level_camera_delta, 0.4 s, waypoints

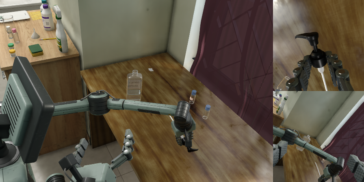R -50 504 437, 12 7 99, 91 -41 -8, 116. L 254 838 726, 24 93 28, -91 32 -28, 31. Camera 917, 3 62 78, 100 -5 0

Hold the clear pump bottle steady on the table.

R528512575499499502500 L472392542497472471492
